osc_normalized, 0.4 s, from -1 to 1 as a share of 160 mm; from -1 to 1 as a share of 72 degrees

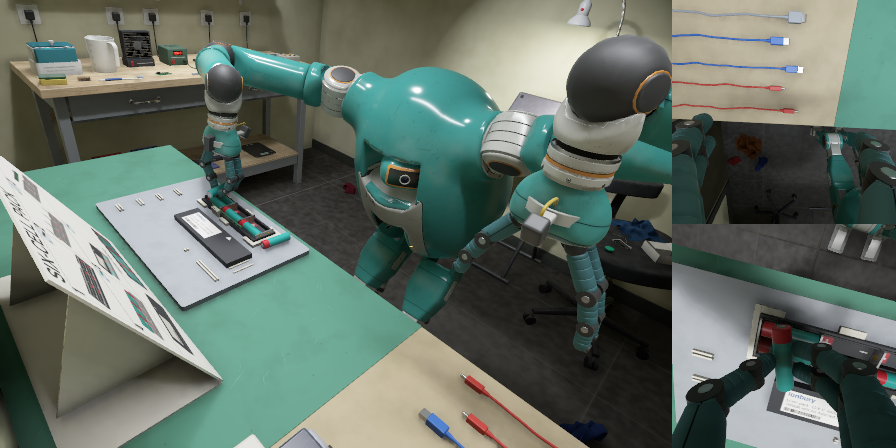R 439 -252 887, 4 -10 -99, -29 95 -11, 13, tips 0 -16 145, 12 14 147, -12 14 147. L 441 419 1037, 0 0 -100, 0 -100 0, 126, tips 0 75 145, 12 -74 147, -12 -74 147. Base. Camera 855 503 1324, -63 -58 -52, -72 69 10

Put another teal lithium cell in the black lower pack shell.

[-0.070, 0.264, 0.000, -0.039, -0.040, 0.623, 1.00, 0.000, 0.000, 0.000, 0.000, 0.000, 0.000, 0.000, 0.000, 0.000, 0.000, 0.000, 0.000, 0.000, 0.000, 0.000, -1.00, 0.000, 0.000, 0.000, 0.000, 0.000, 0.000, 0.000, 0.000, 0.000, 0.000, 0.000, 0.000]
